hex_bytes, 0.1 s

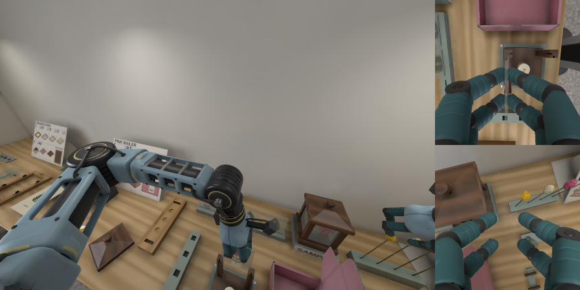R 478 381 212, 26 88 39, 83 0 -56, 23, tips 19 -19 131, 19 20 131, -19 20 131, -19 -20 131. L 63 433 196, 22 97 -6, -35 3 -94, 0, tips 19 5 130, 19 -7 130, -19 -7 130, -19 5 130. Base. Head 21 30. Camera 1521, 0 51 86, 100 0 0

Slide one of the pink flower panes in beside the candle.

800800800800800800C9E8008008008008008008008008008008008007F6802837800800800FFF800800800800800800800800800800800800800800800800800
